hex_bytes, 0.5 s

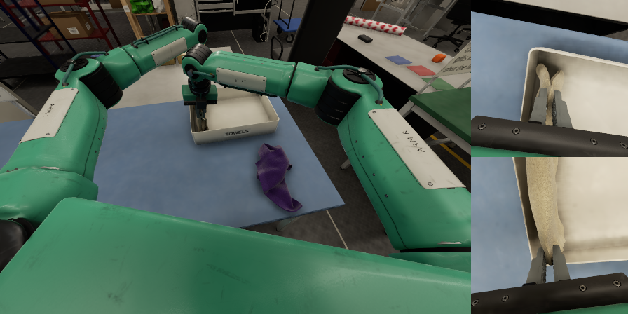R -135 409 490, -17 97 17, 96 13 23, 11. L -172 410 679, -13 99 2, 97 12 21, 9. Base. Head 10 55. Camera 545, 0 82 57, 100 0 0

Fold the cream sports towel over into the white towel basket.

7AD9D195596381080DF037ED9C696E9577F9801F36800800800800800
